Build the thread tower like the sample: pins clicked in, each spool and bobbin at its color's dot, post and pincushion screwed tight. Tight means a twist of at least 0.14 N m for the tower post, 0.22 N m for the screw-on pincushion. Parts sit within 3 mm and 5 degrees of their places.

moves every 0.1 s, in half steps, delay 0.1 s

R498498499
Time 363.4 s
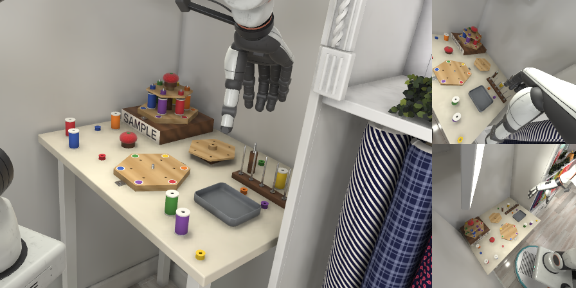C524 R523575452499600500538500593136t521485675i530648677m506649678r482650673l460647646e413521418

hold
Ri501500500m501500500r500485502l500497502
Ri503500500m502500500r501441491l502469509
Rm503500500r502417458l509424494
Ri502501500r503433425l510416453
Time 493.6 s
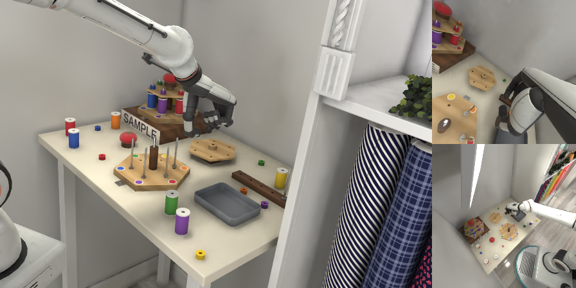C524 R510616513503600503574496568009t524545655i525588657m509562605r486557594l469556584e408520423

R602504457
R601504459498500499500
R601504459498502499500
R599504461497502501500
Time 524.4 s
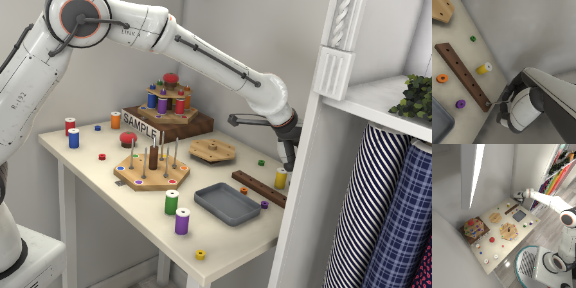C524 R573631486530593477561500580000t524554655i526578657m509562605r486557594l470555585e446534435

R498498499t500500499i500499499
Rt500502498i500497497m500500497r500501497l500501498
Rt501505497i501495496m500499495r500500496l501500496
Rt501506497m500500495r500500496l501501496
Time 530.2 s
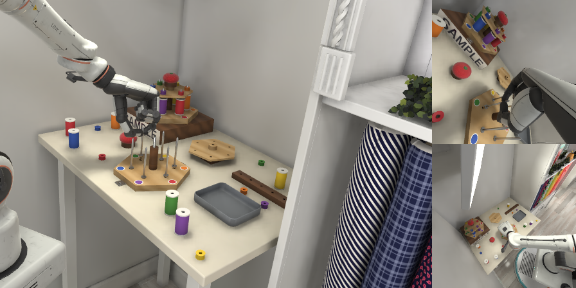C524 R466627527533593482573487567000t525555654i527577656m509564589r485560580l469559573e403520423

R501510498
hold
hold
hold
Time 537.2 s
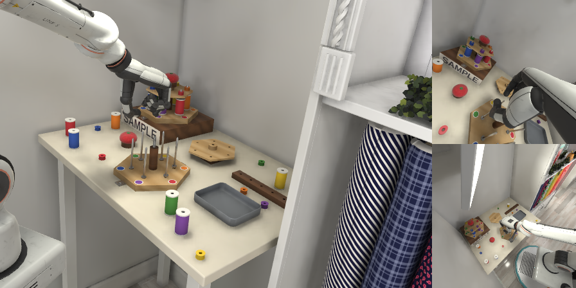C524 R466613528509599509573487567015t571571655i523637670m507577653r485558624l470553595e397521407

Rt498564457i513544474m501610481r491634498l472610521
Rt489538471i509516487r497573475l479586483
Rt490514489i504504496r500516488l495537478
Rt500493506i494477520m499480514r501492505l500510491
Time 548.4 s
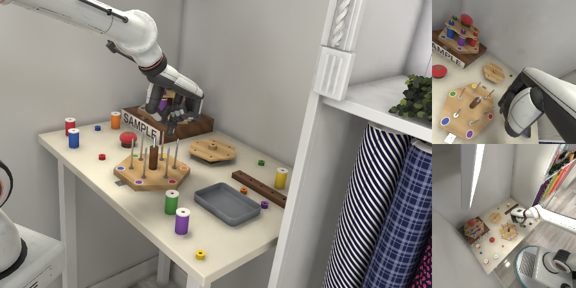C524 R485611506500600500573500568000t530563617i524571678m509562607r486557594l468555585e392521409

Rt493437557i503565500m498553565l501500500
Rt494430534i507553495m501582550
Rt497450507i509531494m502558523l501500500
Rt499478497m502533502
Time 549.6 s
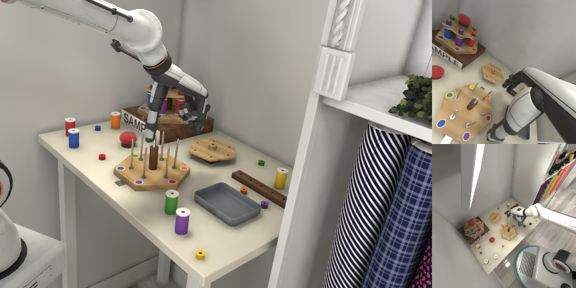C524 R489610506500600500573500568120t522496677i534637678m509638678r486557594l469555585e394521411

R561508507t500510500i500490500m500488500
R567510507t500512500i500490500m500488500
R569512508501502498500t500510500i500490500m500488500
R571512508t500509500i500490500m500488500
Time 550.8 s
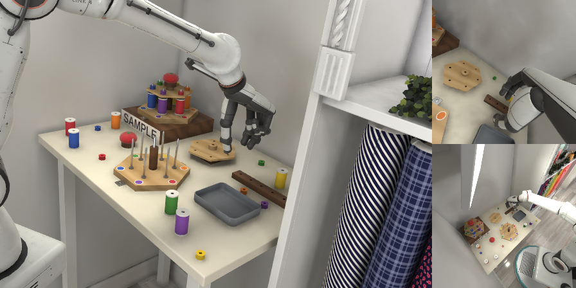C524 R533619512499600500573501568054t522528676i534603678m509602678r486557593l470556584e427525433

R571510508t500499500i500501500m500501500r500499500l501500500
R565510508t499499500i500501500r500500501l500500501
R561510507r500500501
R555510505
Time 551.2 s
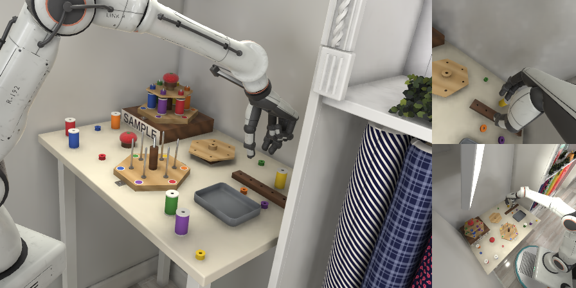C524 R548622514499600500573501568052t521530676i534603678m509603678r486557594l470555585e440531439

R547510505
R541508505
R534508505
R528508503
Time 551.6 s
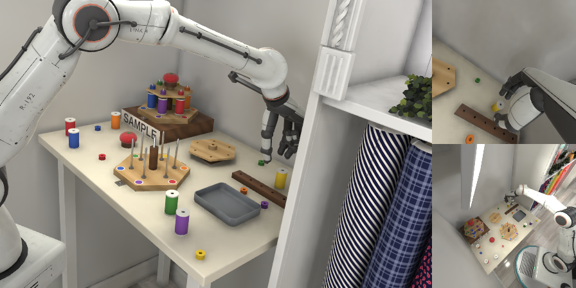C524 R561625516499600500573501568052t521530676i534603678m509603678r486557594l469555585e451538443

R521508500
R513506500
R506504500
R500502500
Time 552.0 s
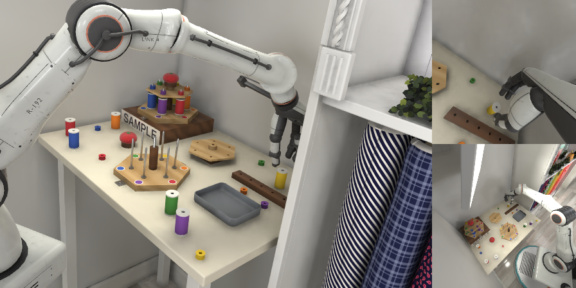C524 R565627516499600500574500568052t521530676i534603678m509603678r486557594l469555585e453541444

hold
hold
hold
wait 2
R496498499
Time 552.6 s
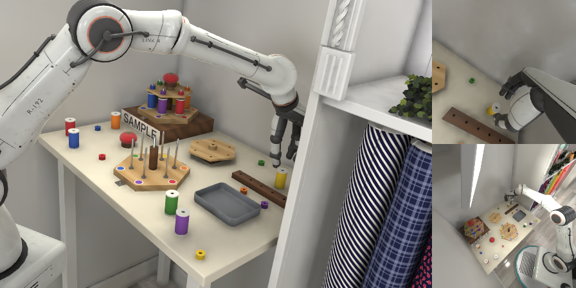C524 R565628517500600500574500568052t521530676i534603678m509603678r486557594l469555585e453541444

R494496498
hold
hold
hold
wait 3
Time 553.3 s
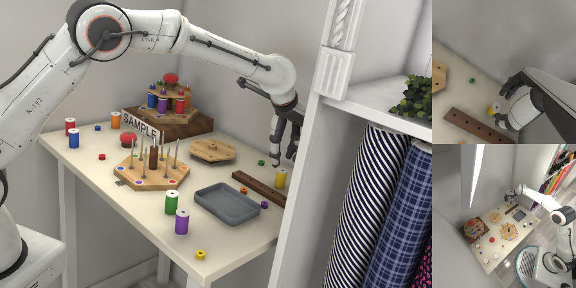C524 R565628517500600500574500568052t521530676i534603678m509603678r486557594l469555585e453540444

R498516499t500505500i500495500m500495500
R498534499
R496542499i500495500m500495500
R496532499t500503500i500495500m500495500
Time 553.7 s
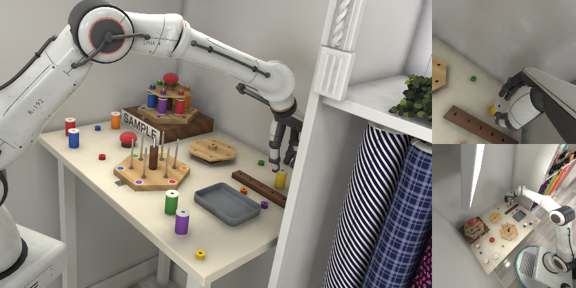C524 R565634517500600500574500568043t521534676i534598678m509598678r486557594l469555585e454542444

R498522499t500503500i500495500m500495500
R498512499t500503500i500495500m500495500
Rt500503500i500495500m500495500
R496502499t500503500i500495500m500495500
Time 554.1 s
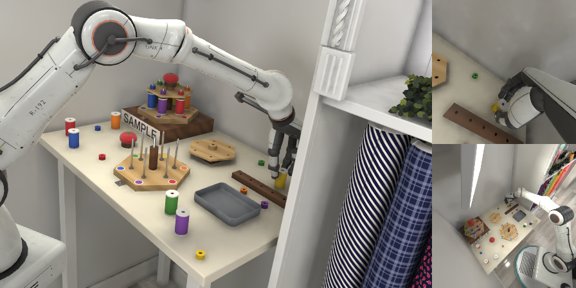C524 R565638517500600500574500568033t521538676i534591678m509592678r486557594l469555585e455542445

Rt500504500i500495500m500495500
Rt500504500i500495500m500495500
R499496497t500504500i500495500m500495500
Rt500499500i500495500m500500499
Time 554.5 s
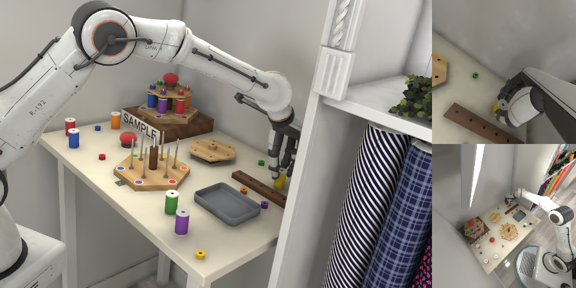C524 R565638517500600500574500568024t522540677i534585678m509587679r486557594l469555585e455542445

Rt500501500i500499500m500498499
Rt500508498i499498499m500496498r500500499l501500498
R496496501t501511498i499498499m500495499r500500496l501501496
R487486500t501509498r500500496
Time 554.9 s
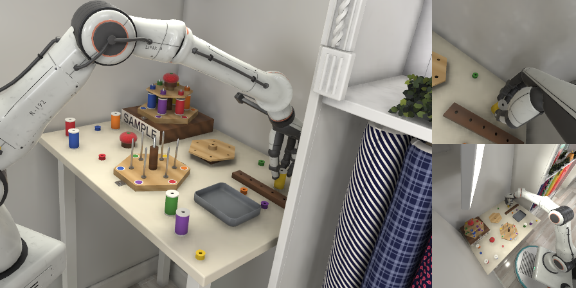C524 R565638517500600500574500568023t521541677i534584678m509586678r486557592l470556583e455542445

R476474503t501510498i499496498m500495498r500500496l501501496
R454464506t501511497i499495498m499494497r500500496l501501496
R431460511r500501496
R413458514t501512497m500494498r500501496l500501497
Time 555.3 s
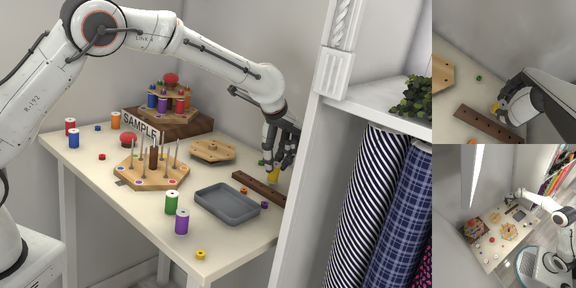C524 R556631518500600501574499568022t522542676i533584678m508586678r486557587l470557578e447536443

R407456516t501513497i499494499m500493498r500501496l500501497
R402456517t501514496i499494498m500492497r500501496l500501497
R402458517t501515497i499493498r500501496l500501497
R402460517r499501497l500501497
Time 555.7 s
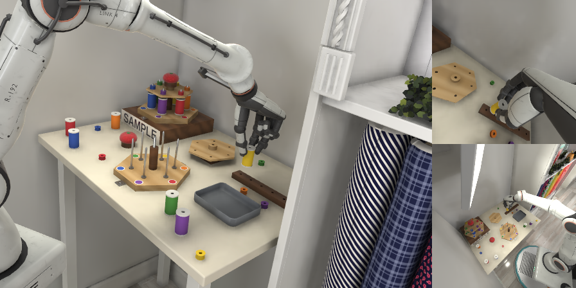C524 R538623521501600501574499567022t522542676i534584678m509586678r486558582l469558575e435529440

R402458517t501515496r499502498
R404458517
R402458517
R402458517
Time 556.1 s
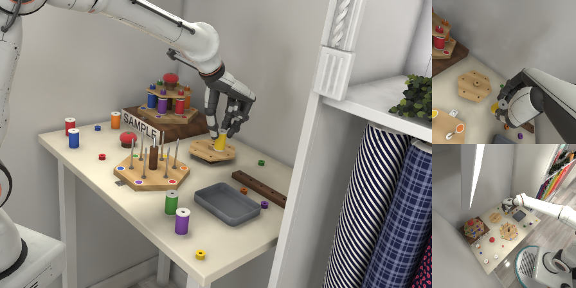C524 R517615525501600501574499567022t522542676i534584678m509586678r486560580l469559572e421523433

R402458517
R404460517
R409464515
R418468513
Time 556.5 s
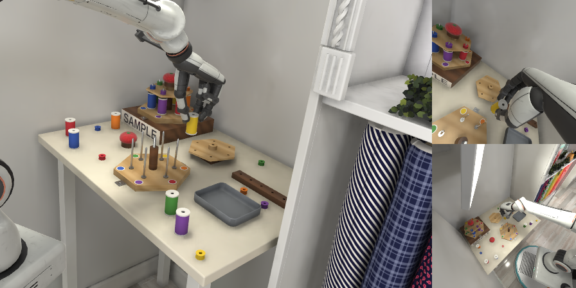C524 R494605529501600501574499567022t522542676i534584678m509586678r486560580l469559572e407520423

R429472513
R442480511
R453488508
R468498507
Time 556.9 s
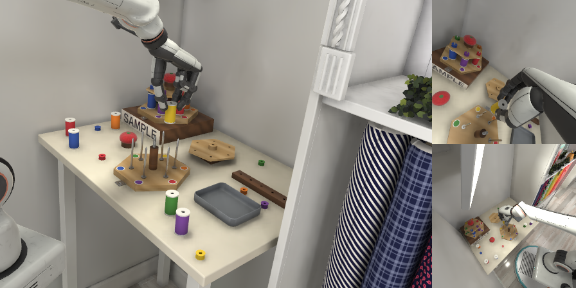C524 R482601531501600500574499567022t522542676i534584678m509586678r486560580l469559572e403520419

R484506503499498502500
R494506500
R498502499
hold
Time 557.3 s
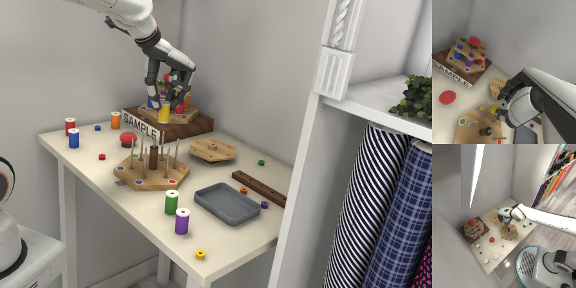C524 R478602532500600500573500568022t522542676i534584678m509586678r486560580l469559572e402520418

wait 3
R503500499
hold
hold
R501498498
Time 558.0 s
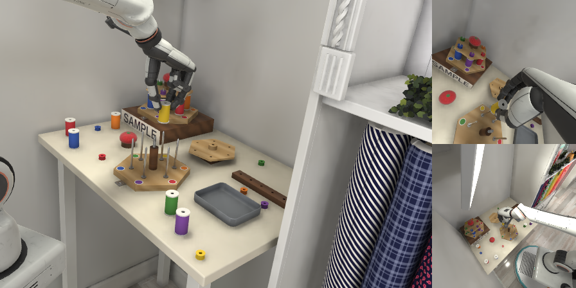C524 R478602532500600500573500568022t522542676i534584678m509586678r486560580l469559572e402520418

Rt500514496i499494498r500501499
hold
hold
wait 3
R500526500499500497500
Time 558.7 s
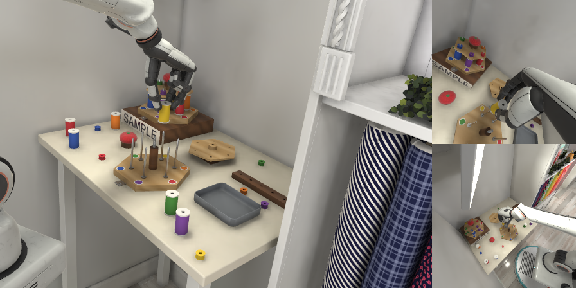C524 R479602532500600500573500568022t521542676i534584678m509586678r486561579l469559572e402520418

R501550503499500496500
R501548503
R501532498
R499536497
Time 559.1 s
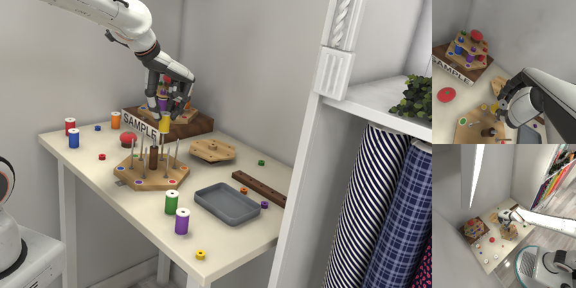C524 R479611532502600500573499568022t521542676i534584678m509586678r486561579l469559572e404520420

R499548497
R498558499
R498562499
R498558499
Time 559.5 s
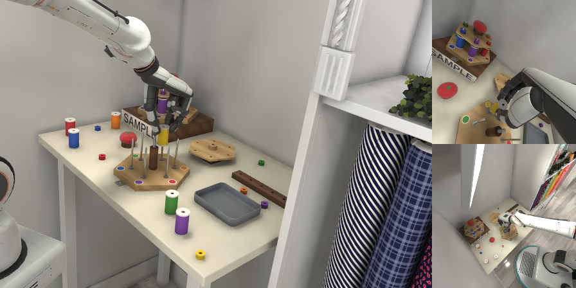C524 R479624532502600499573499568022t521542676i534584678m509586678r486561579l469559572e406520424

R499548497
R499532497
R499522497
R499510497
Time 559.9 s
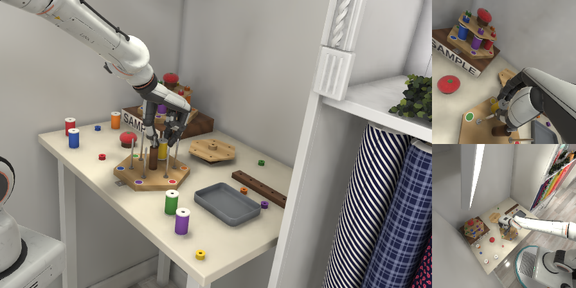C524 R479631532502600500573499568022t521542676i534584678m509586678r486561579l469559572e407521426

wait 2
R500500500t501511498i499496499m500493498
Rt500504499i500499499m500498499
Rt500499500i500501500m500501500
Rt500499500i500501500m500501500
Rt500499500i500502500m500502500
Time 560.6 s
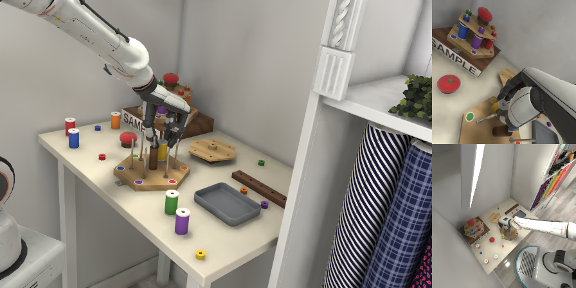C524 R479632532502600500573499568025t521540676i534585678m509587678r486561579l469559572e408521427

Rt500498500i500503500m500502500
Rt500495500i500507500m500507500r500499502l500499502
R501496498t500499500i500505500m500503500r500497504
R501484498t500495500i500508500m500507500r500498508l501497507
R501466498t500491500i500512500m500510500r500499506l501498505
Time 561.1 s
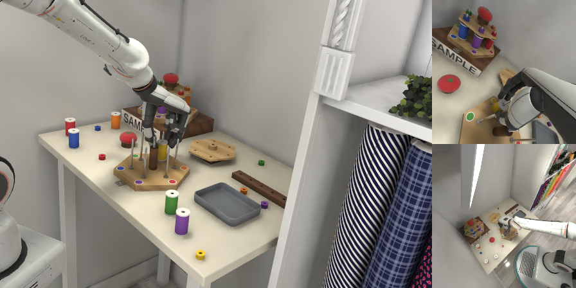C524 R479632532502600500573499568034t521536677i534591678m509593678r486559581l468558574e408521427

R501442498t500492500m500510500l502497505
R496422499t500497500r500500503l501498504
R471428505500498500500r500500503
R437450513499494502500r500500503l500500502
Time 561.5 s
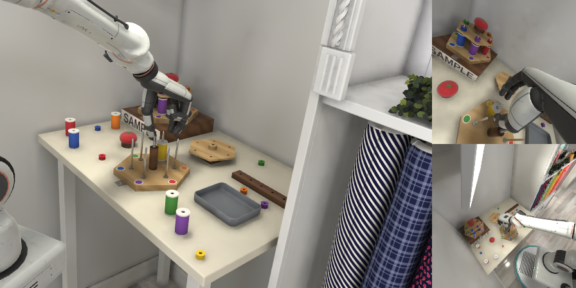C524 R478619532502600500573498568053t521529676i534603678m509603678r486558589l470554581e404520421

R410480519497492501500r500500503l501501502
R396502523499490502500r500500503
R391514524499490502500l500501502
R391514524499490504500r500499501
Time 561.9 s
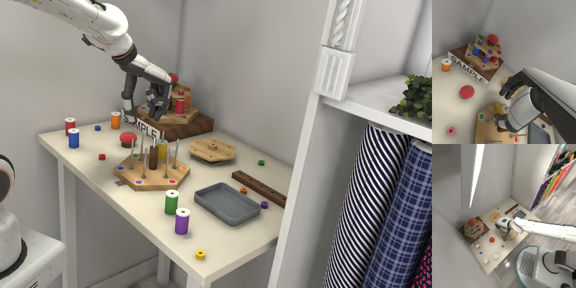C524 R461615536502600500570499571052t521529676i534603678m509603678r486558592l470555583e402520417

R391516524501490504500
R391516524501490504500
R394516522501490504500
R396514521501490504500
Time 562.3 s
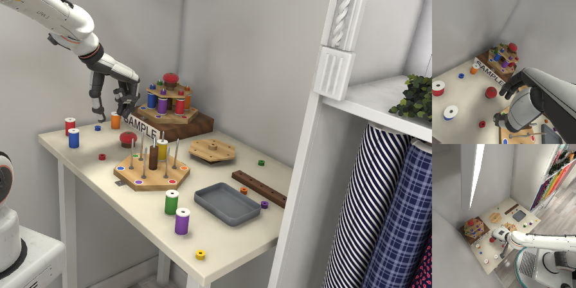C524 R437618541502600500565499576052t521530676i534603678m509603678r486557593l470556585e402520415

R405514520
R416514519499496504500
R439522514
R458532507
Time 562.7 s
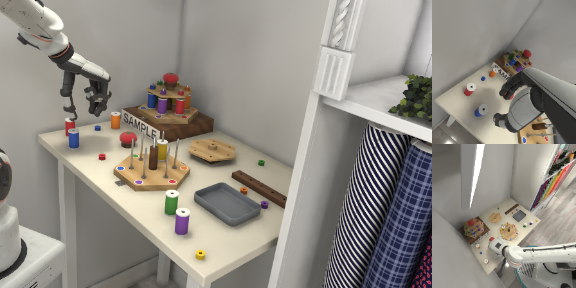C524 R416621545501600500561499579052t521530676i534603678m509603678r486557593l470556585e402520418

R478532503
R492524499
R499514497
R501504498
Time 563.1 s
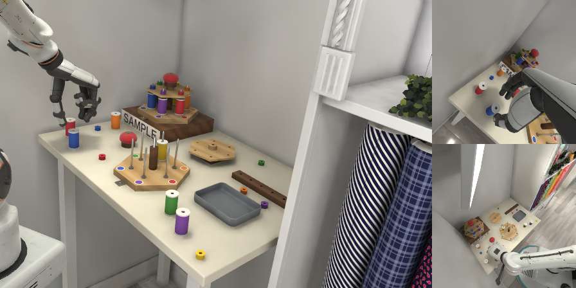C524 R410627547500600499561500579052t521530676i534603678m509603678r486557593l470556585e402520423

hold
hold
hold
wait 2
R501516498t500505500i500496500m500494500
